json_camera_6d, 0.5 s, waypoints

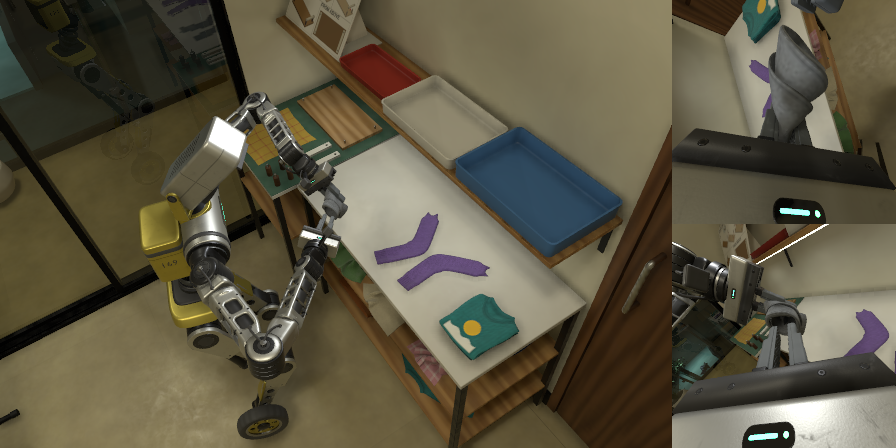R -24 -12 1647, 24 -64 73, 95 30 -5, 12. L 8 -74 1732, 68 65 35, -70 41 58, 13. Base. Camera 2331, -11 -64 -76
{"right": {"position": [-0.024, -0.012, 1.647], "rotation": [0.186, -0.708, -0.681, 0.954, 0.296, -0.047], "gripper": 0.012}, "left": {"position": [0.008, -0.074, 1.732], "rotation": [-0.229, 0.642, -0.732, -0.700, 0.414, 0.582], "gripper": 0.013}, "base": [0.000, 0.000, 0.000]}

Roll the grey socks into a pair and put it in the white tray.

{"right": {"position": [-0.024, -0.012, 1.646], "rotation": [0.180, -0.710, -0.680, 0.955, 0.291, -0.051], "gripper": 0.012}, "left": {"position": [0.008, -0.074, 1.732], "rotation": [-0.232, 0.644, -0.729, -0.699, 0.411, 0.586], "gripper": 0.007}, "base": [0.000, 0.000, -0.317]}
